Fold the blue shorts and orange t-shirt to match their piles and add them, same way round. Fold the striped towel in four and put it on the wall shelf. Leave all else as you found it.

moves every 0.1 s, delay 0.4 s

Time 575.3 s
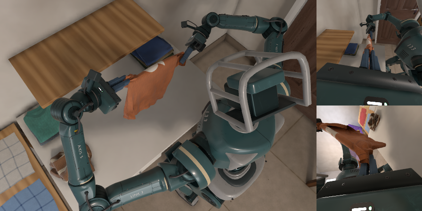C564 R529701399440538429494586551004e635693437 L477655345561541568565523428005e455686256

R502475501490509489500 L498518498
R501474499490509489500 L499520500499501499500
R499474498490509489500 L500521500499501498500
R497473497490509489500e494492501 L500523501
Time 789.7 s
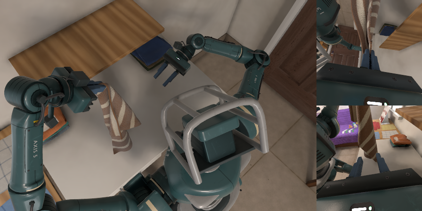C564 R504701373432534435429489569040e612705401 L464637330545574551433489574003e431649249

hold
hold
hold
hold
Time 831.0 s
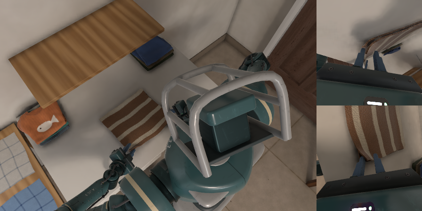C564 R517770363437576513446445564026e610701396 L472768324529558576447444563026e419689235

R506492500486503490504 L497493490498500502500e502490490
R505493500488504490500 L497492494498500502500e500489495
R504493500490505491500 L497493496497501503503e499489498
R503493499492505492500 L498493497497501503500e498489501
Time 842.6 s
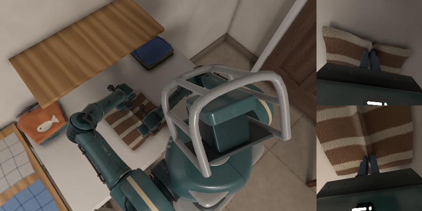C564 R491771346486598515574500567008e552716390 L461770378488598513574500567007e440675314

R506478494e493491502 L505478496
R506479493e490486505 L505478495501500501500
R506479492e488482506 L505478494
R508478491499500499500e488479506 L506478493501500501500
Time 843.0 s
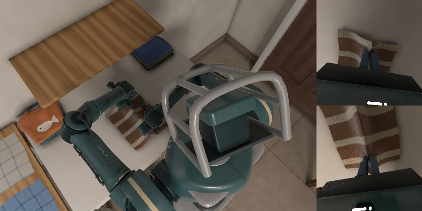C564 R493761344486598515574500567008e550714391 L463760376487598515574500567007e438667312

R508479490e488478505 L507479493
R509480490e487477505 L507479492501500501500
R509481490e487478503 L507480492
R508484491e490482502 L506484493
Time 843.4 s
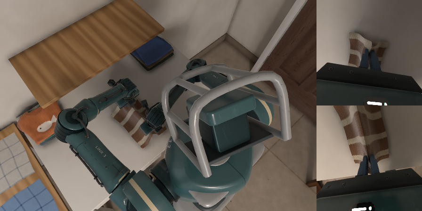C564 R495751341487598515574500567008e545706393 L466750373486598516574500567007e437660310

R506488493499500499500e493486501 L504488496500500501500
L502494498
hold
R500500499
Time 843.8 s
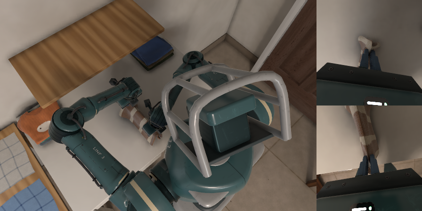C564 R499743337487598515574500567008e540697395 L469742369485598516574500567007e437653308

hold
hold
L499500502
hold
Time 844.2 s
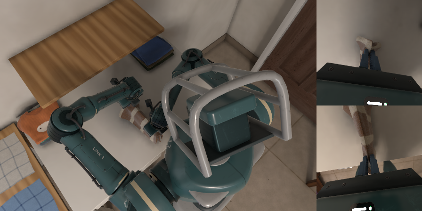C564 R500742336488598515574499567008e539695395 L470740369485598516574501567007e437652307

hold
hold
hold
hold
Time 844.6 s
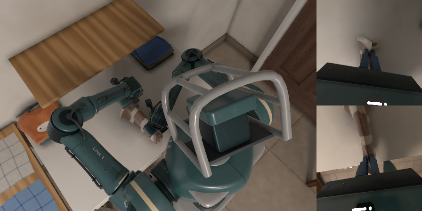C564 R499742336488598515574499567008e539695395 L470740369485598516574501567007e437652307

hold
hold
hold
hold
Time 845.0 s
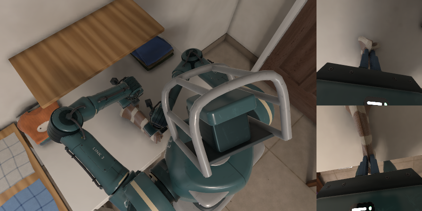C564 R499742336488598515574499567008e539695395 L470740369485598516574501567007e437652307

hold
hold
hold
hold
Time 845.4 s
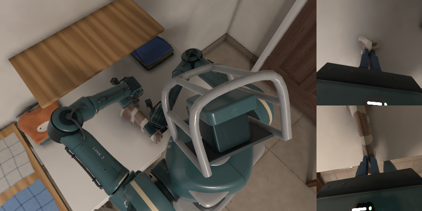C564 R499742336488598515574499567008e539695395 L470740369485598516574501567007e437652307

hold
hold
hold
hold
hold
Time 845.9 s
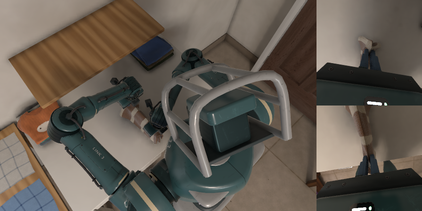C564 R499742336488598515574499567008e539695395 L470740369485598516574501567007e437652307

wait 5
R502500501500497500500e502495504 L497499499501496501500
R503499503499493500500e505488507 L495498497501493501500
R505496505499489500500e509483511 L493496494500489500500
R506495507499486499500e512483512 L493494492499486500500
R506494508499485499500 L492493490500485500500
R506494509499485500500 L492493491500485500500
R505493509500485500500 L493492491500485500500
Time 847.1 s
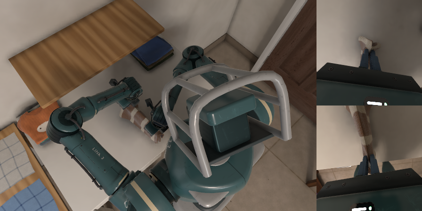C564 R501741338486598513568500573008e541691398 L469739367483597515568501574007e436651307

R504492509500485500500 L494492491500485500500
R504491509500485500500 L493491490500485500500
R504491509501485499500 L493491491501485500500
R503491509501485499500 L494490491501485500500
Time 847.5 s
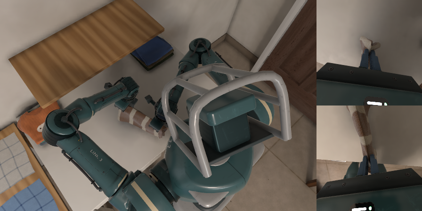C564 R503738341484598509551501586008e548686402 L466736363481598510550501587007e435649304

R502491509501485499500 L494490491501485500500e498490492
R502490511501485499500 L494489492502485500500e499490492
R501489512501485500500 L495489492502485499500e498491491
R500488513502485500500e516494505 L494488492502485499500
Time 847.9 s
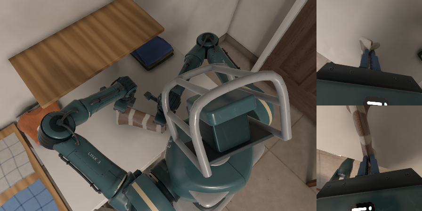C564 R504734345482598506530500595008e555682405 L463732359480598507530500595006e433646301

R499486514502485500500e516496504 L494487491502485500500
R497486515502485501500e515492503 L494486491502484500500
R496486516503485501500e515490504 L495485492502484500500
R495484516503485501500 L495485493502485500500
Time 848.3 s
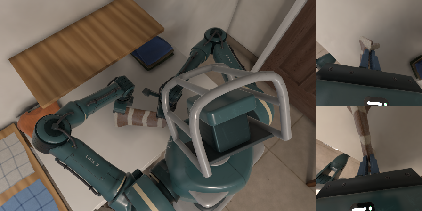C564 R504729351480598504509498600008e561678408 L462727355480598505509496600006e432642297

R495483515503485501500 L495484493503486500490
R495483514503486502500 L497484493503486500500
R494482514503487502500 L497482494503486500500
R493480513504487502500 L497480495503487501500
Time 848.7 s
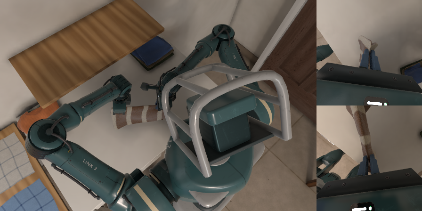C564 R502723357477597502486495599008e568675409 L460721352480598504486493599006e431638292

R493478512505487502500 L497478495504488501500
R493476513506488503500 L498476495506487502500
R492474513508488503500 L498475496508487503500
R492472513510488504500 L498473496510488504500e506482481
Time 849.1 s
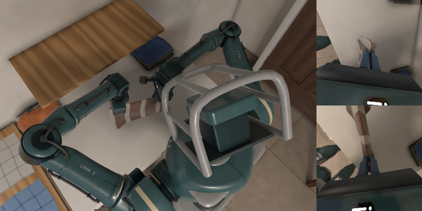C564 R499715363472596501467489594008e572671409 L459713349479598505467488594005e431634287

R491470513511489504500 L498471497511488504500e508481480
R491469513512490505500 L498469497512489505500
R491468513513491506500 L497468498512491506500
R491468513512493506500 L497469500512493506500
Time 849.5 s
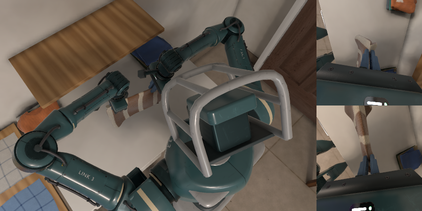C564 R496704368466594506451477584008e573666409 L459702348475596513452476584005e432628280

R491468512511495506500 L497469501511494507500
R491466512511497508500e502482497 L496466502511496508500e511484485
R492463511512499509500 L495463503511497508500e511485484
R492460510512500510500 L493461505511499509500e510487485
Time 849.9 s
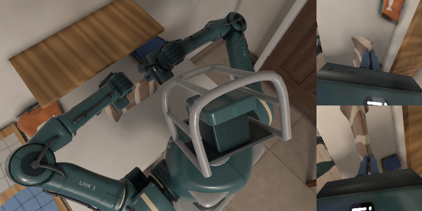C564 R492691373457589516443459572008e572660409 L458689347466590526444458571005e435621272

R492459510512500510500 L490460508511500511500
R492459511512501511500 L489460510512500511500
R492462511512502511500 L489462511512500511500
R491467512511502511500 L487467512511500512500
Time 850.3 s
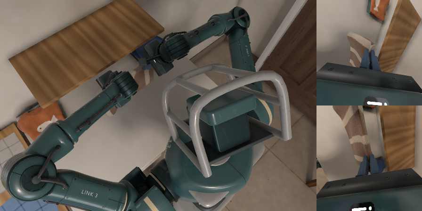C564 R488675377446579528447442562007e573653407 L456673348455580539447441561005e439615266

R490472514511502511500 L486473513511501512500e507494496
R487480517511502511500 L484480516510501511500
R484485519511501510500 L482486518510500510500
R480489525511501510500 L477490522510499510500
